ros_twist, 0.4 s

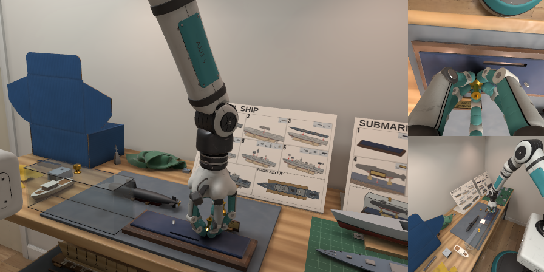R 507 -209 46, 0 0 -100, 72 70 0, 16, tips 0 -16 146, 15 -5 146, 10 13 146, -9 12 146, -15 -5 146. Camera -43 -455 421, 87 43 -26, 45 -89 5

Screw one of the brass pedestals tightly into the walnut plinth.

twist: {linear: {x: 0.000, y: 0.000, z: 0.000}, angular: {x: -0.01, y: 0.00, z: -1.93}}
gripper: {position: 0.001}
thumb: {thumb_x: 0.000, thumb_y: 0.000, thumb_z: 0.000}
index: {index_x: 0.000, index_y: 0.000, index_z: 0.000}
middle: {middle_x: 0.000, middle_y: 0.000, middle_z: 0.000}
ring: {ring_x: 0.000, ring_y: 0.000, ring_z: 0.000}
little: {little_x: 0.000, little_y: 0.000, little_z: 0.000}
